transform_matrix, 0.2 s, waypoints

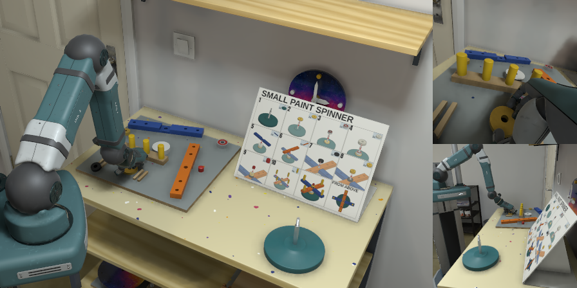R 311 468 17, -21 39 -90, 88 47 0, 27, tips 16 18 107, 16 77 108, 6 43 73. Camera 171 -995 1135, 23 78 -57, 96 -27 2
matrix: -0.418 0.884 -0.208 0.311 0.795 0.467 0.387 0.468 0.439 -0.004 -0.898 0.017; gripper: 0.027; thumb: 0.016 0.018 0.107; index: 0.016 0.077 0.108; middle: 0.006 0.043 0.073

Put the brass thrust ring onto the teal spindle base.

matrix: -0.418 0.884 -0.208 0.311 0.796 0.467 0.386 0.467 0.439 -0.004 -0.899 0.017; gripper: 0.012; thumb: 0.016 0.023 0.106; index: 0.017 0.070 0.106; middle: 0.006 0.043 0.070
